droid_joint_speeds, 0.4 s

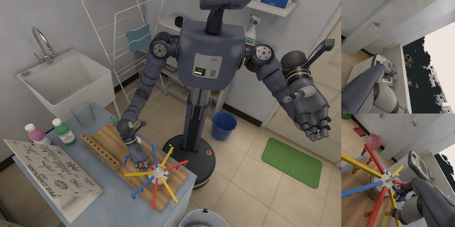R joints 5 20 1 104 49 -76 -57, 499 -232 127, 20 -3 -98, 51 86 8, 20, tips 15 30 124, 23 64 125, 7 64 125, -10 40 66, -21 39 60. L joints 57 41 -12 139 28 -103 145, 518 247 656, 85 -52 4, -50 -80 34, 96, tips 15 12 123, 21 -106 124, 4 -106 125, -13 -107 122, -28 -104 102. Torso joints 918. Base. Camera 877 -25 1003, -64 -12 -76, -21 98 2

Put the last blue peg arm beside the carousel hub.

[-0.77, 0.14, 0.33, 0.56, 0.04, 0.29, -0.43, 0.80, 0.000, 0.000, 0.000, 0.000, 0.000, 0.000, 0.000, 0.000, 0.000, 0.000, 0.000, 0.000, 0.000, 0.000, 0.000, -0.02, 0.01, 0.01, -0.02, 0.00, 0.03, -0.01, 0.00, 0.000, 0.000, 0.000, 0.000, 0.000, 0.000, 0.000, 0.000, 0.000, 0.000, 0.000, 0.000, 0.000, 0.000, 0.000, -0.001, 0.000, 0.000, 0.000]
